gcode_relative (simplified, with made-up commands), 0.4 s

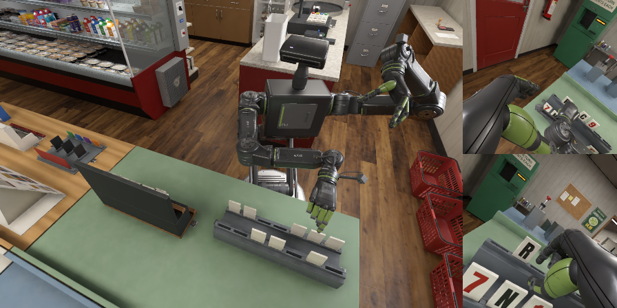R 628 -23 131, 51 -22 -83, 76 -32 56, 12, tips 15 28 125, 15 66 125, 7 44 74, -10 40 66, -22 39 59. L 377 147 398, 41 -73 -55, -83 -55 10, 96, tips 15 12 123, 21 -106 124, 4 -106 125, -13 -107 122, -28 -104 102. Base. Camera 959 -305 787, -70 0 -71, -1 100 0

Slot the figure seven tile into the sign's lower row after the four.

T1 G91 G1 X19.4 Y59.6 Z-14.0 A-0.3 B-0.2 C0.0 S12.1
T2 G91 G1 X-0.1 Y0.6 Z-0.1
